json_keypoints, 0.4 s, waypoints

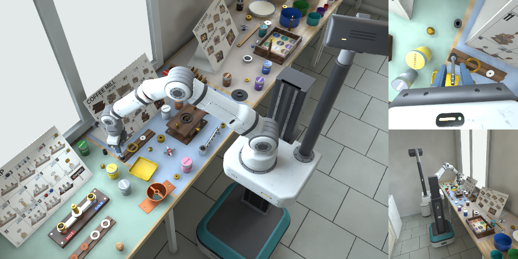R 357 -550 97, 1 0 -100, -87 -49 -1, 30. Base. Camera 895 287 1410, -50 -37 -78, -60 80 0
{"arm": {"points": [355.7, -550.4, 217.2, 378.5, -538.1, 97.4, 335.1, -562.8, 97.0]}, "base": [0.0, 0.0, 0.000]}

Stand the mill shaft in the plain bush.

{"arm": {"points": [355.9, -550.6, 217.8, 372.5, -541.7, 97.9, 341.3, -559.5, 97.6]}, "base": [0.1, 0.1, -0.001]}
